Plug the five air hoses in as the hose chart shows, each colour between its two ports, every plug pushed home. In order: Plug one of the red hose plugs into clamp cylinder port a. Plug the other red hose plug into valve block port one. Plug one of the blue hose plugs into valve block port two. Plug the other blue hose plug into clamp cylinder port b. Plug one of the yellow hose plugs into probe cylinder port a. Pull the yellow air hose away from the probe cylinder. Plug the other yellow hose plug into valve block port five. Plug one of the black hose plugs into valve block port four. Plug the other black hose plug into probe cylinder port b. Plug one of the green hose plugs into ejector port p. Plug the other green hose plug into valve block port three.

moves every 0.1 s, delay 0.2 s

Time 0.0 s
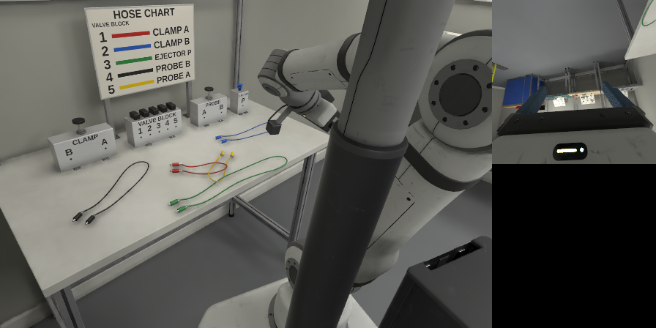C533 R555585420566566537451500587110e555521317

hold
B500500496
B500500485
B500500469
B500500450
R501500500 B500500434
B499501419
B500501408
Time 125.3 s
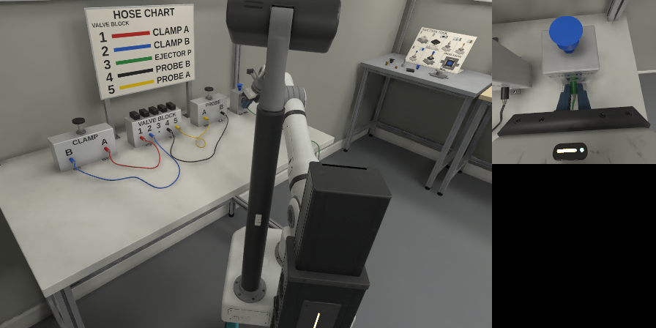C533 R501655618461584538570500572012e540599505

hold
hold
hold
hold
hold
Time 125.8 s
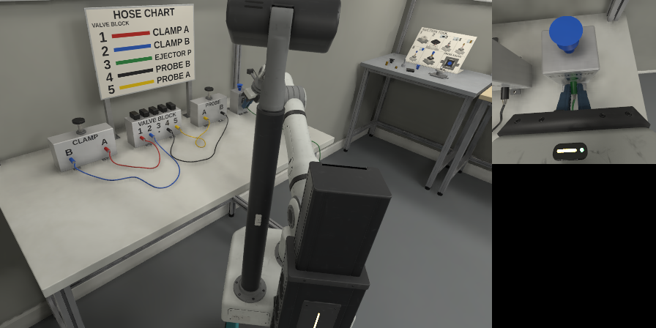C533 R501655618461584538570500572012e540599505

hold
hold
hold
hold
hold
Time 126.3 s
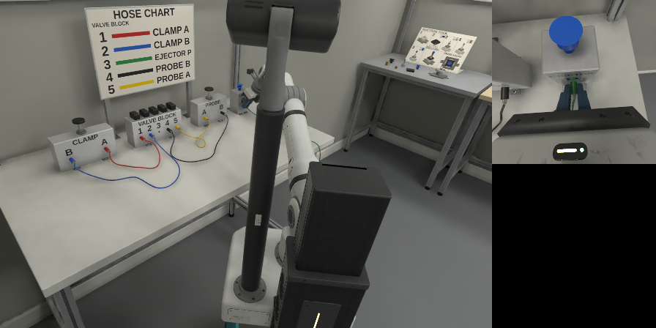C533 R501655618461584538570500572012e540599505

hold
hold
hold
hold
hold
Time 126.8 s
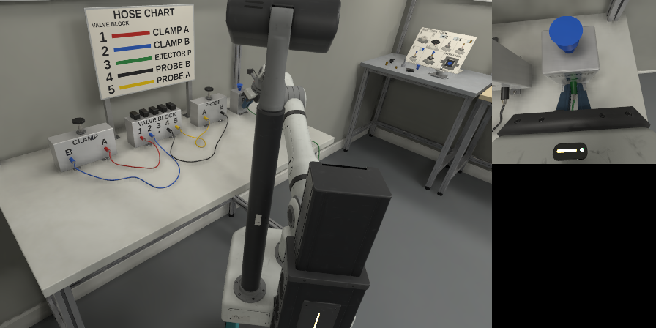C533 R501655618461584538570500572012e540599505

hold
hold
hold
hold
hold
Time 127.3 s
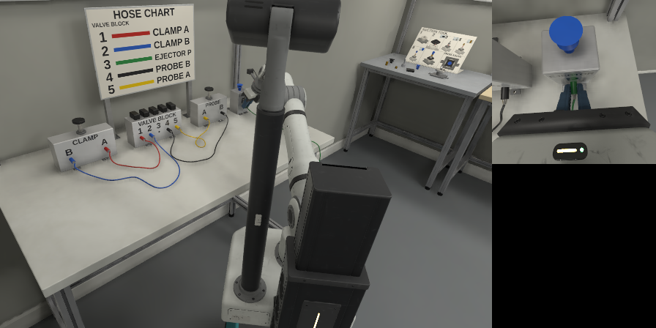C533 R501655618461584538570500572012e540599505

hold
hold
hold
hold
hold
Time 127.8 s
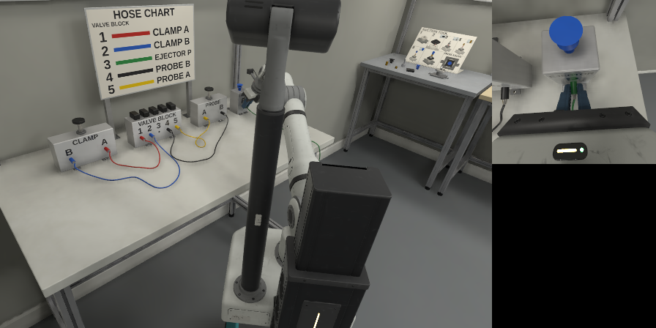C533 R501655618461584538570500572012e540599505

hold
hold
hold
hold
hold
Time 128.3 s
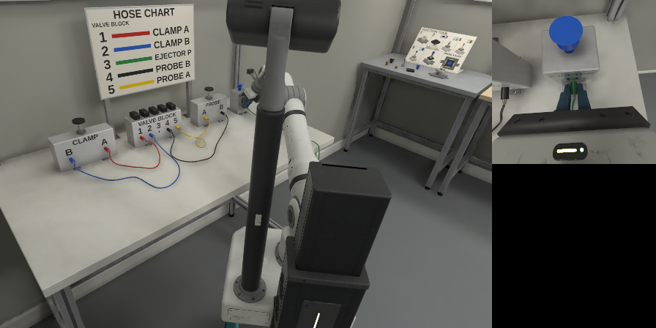C533 R501655618461584538570500572012e540599505

hold
hold
hold
hold
hold
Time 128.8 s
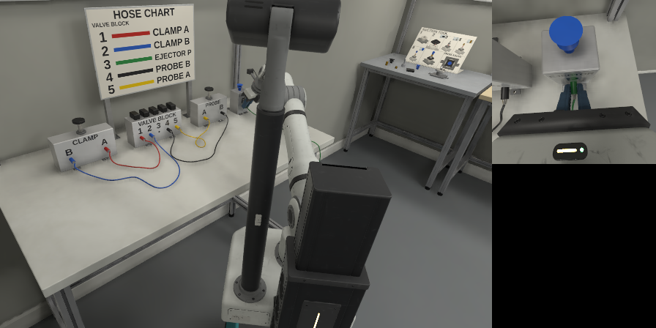C533 R501655618461584538570500572012e540599505

hold
hold
hold
hold
hold
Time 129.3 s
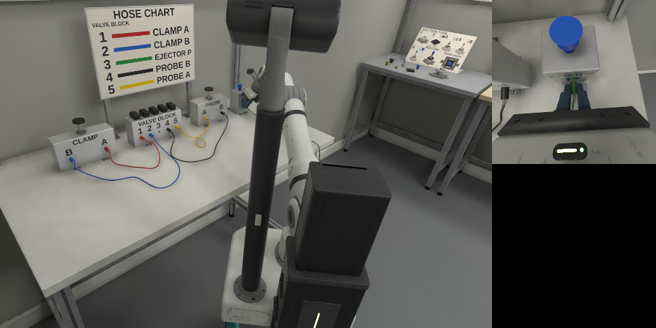C533 R501655618461584538570500572012e540599505

hold
hold
hold
hold
hold
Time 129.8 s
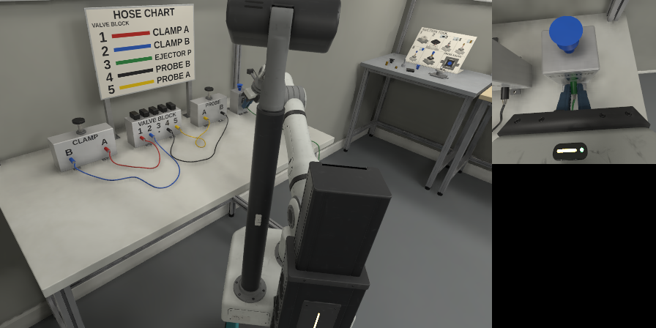C533 R501655618461584538570500572012e540599505

hold
hold
hold
hold
hold
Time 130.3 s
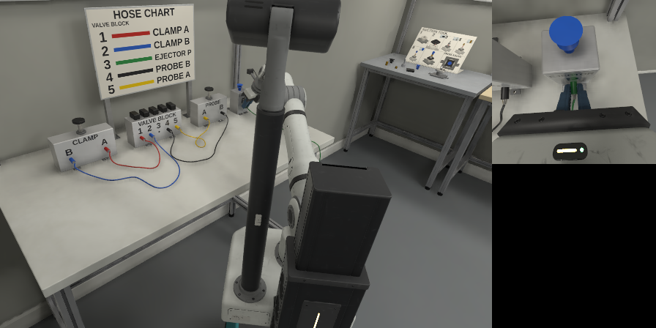C533 R501655618461584538570500572012e540599505

hold
hold
hold
hold
hold
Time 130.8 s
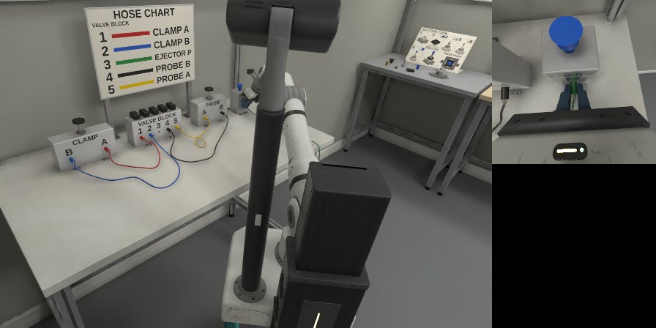C533 R501655618461584538570500572012e540599505

hold
hold
hold
hold
hold
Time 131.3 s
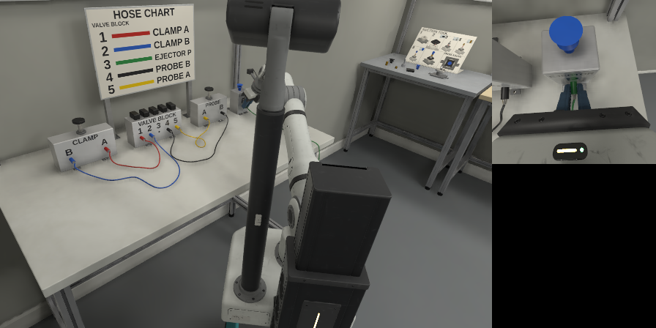C533 R501655618461584538570500572012e540599505

hold
hold
hold
hold
hold
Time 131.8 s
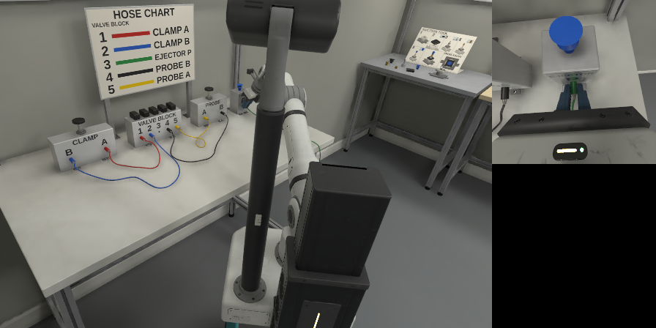C533 R501655618461584538570500572012e540599505

hold
hold
hold
hold
hold
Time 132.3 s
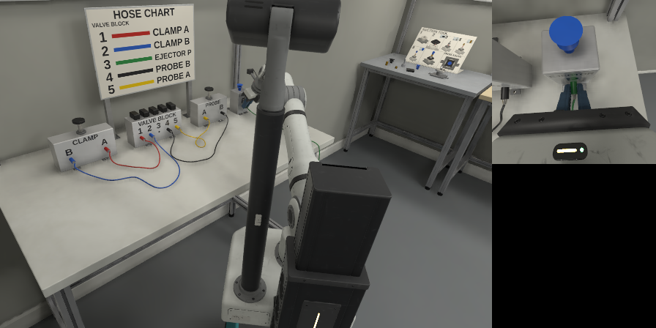C533 R501655618461584538570500572012e540599505

hold
hold
hold
hold
hold
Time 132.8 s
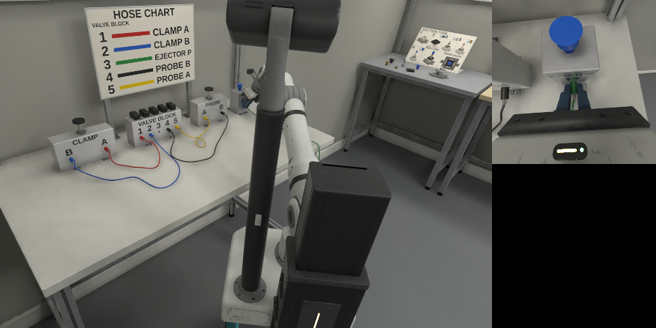C533 R501655618461584538570500572012e540599505

hold
hold
hold
hold
hold
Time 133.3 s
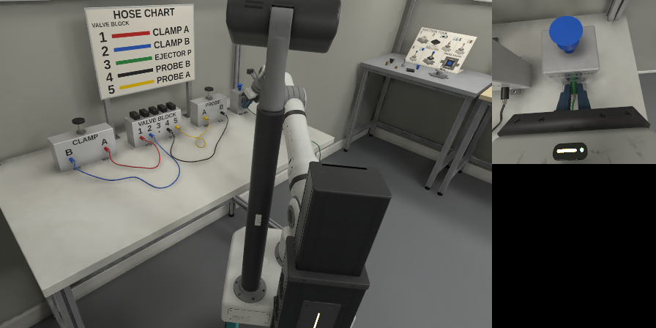C533 R501655618461584538570500572012e540599505

hold
hold
hold
hold
hold
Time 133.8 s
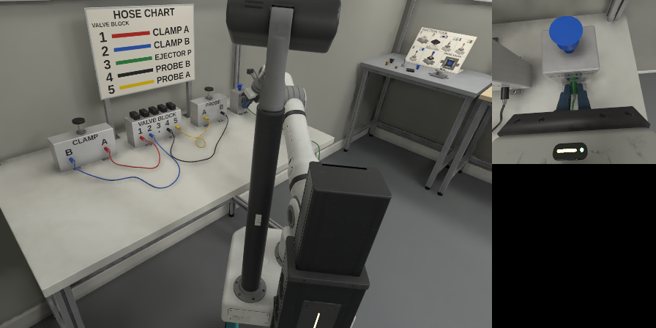C533 R501655618461584538570500572012e540599505

hold
hold
hold
hold
hold
